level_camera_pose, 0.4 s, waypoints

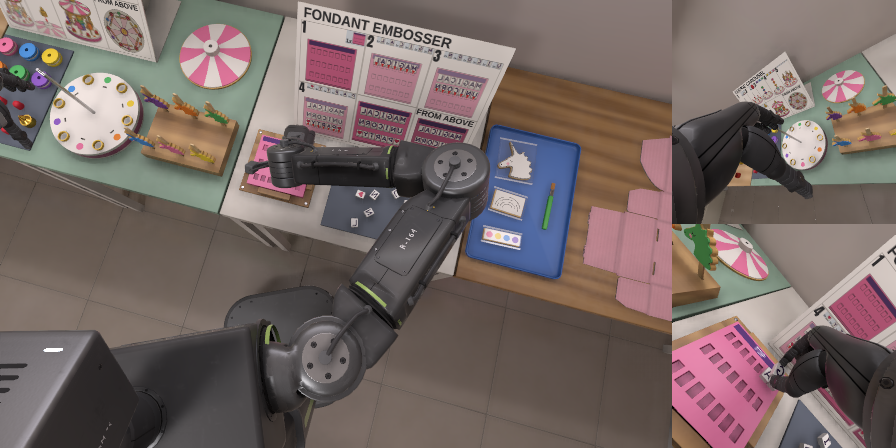R -104 834 336, 0 100 0, 6 0 100, 6, tips 13 27 104, 13 54 105, 5 37 53, -9 36 47, -18 35 43. L -500 559 291, 0 100 0, 17 0 -99, 81, tips 13 10 103, 18 -89 104, 3 -90 105, -11 -90 102, -24 -88 86. Base. Camera 909, -1 98 20, 100 1 0
R474708334500600500506500600006t500500500i500500500m500500500r500500500l500500500 L375640323500600500517500401081t500500500i500500500m500500500r500500500l500500500 B500500500

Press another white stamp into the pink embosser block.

R470714337501600500525500597000t501513496i502487496r501499501l501499500
